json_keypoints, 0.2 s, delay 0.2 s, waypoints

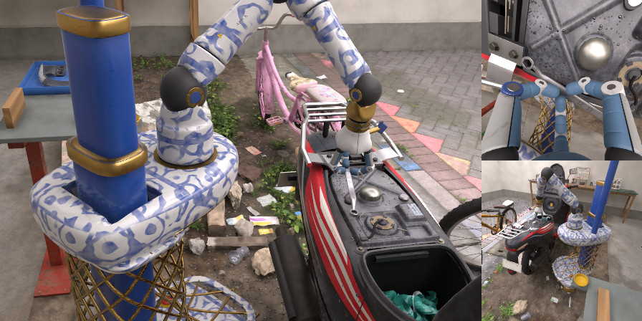R 348 -305 75, 14 13 -98, -75 -63 -19, 11, tips 0 -13 129, 15 7 132, -11 4 132. Base. Camera -671 -775 705, 68 55 -49, 64 -76 3
{"arm": {"points": [330.4, -320.1, 192.4, 359.4, -295.1, 77.7, 336.1, -314.6, 71.7], "thumb": [0.0, -12.7, 128.9], "index": [14.6, 7.3, 131.7], "middle": [-10.7, 3.9, 131.9]}, "base": [0.0, 0.0, 0.000]}

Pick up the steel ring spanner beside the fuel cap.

{"arm": {"points": [336.9, -319.4, 204.1, 362.9, -293.9, 88.9, 343.0, -312.4, 83.7], "thumb": [0.0, -14.4, 130.4], "index": [11.3, 7.0, 129.9], "middle": [-6.6, 4.0, 129.4]}, "base": [0.1, -0.1, 0.000]}
